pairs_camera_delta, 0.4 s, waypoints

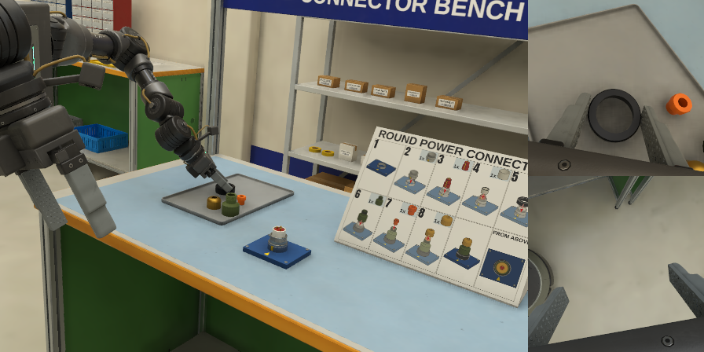R -202 48 585, 35 88 31, 68 -1 -74, 110. L -110 22 1533, 64 65 42, 26 33 -91, 55. Base. Camera 551, 8 -95 -32

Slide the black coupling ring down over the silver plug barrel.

R: position x=+0 y=+0 z=+0 | L: position x=+23 y=-40 z=-60 rotation rx=-0.5 ry=+5.6 rz=+1.8 grip=-9 | base forward=+0 left=+0 turn_left=+0.0
